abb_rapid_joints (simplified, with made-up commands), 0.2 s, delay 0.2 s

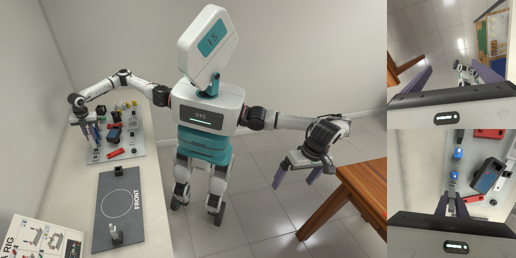R joints 95 114 -95 101 -92 90 -47, 230 -621 133, 1 0 -100, -55 83 -1, 22. L joints 168 79 -136 112 -66 115 -119, 316 415 348, 0 0 -100, 48 -88 0, 128. Torso joints 400. Base. Camera 850 185 989, -71 -22 -67, -33 94 4
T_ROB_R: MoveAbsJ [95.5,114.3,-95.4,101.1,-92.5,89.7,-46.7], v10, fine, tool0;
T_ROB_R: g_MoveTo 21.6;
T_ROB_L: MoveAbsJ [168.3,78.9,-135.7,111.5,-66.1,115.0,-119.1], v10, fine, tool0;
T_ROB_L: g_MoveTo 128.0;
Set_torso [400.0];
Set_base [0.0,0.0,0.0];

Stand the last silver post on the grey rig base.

T_ROB_R: MoveAbsJ [97.0,113.4,-86.3,100.6,-91.1,100.4,-46.5], v200, fine, tool0;
T_ROB_R: g_MoveTo 0.0;
T_ROB_L: MoveAbsJ [168.4,78.9,-135.6,111.5,-66.0,115.0,-119.1], v10, fine, tool0;
Set_base [0.0,-0.1,0.0];
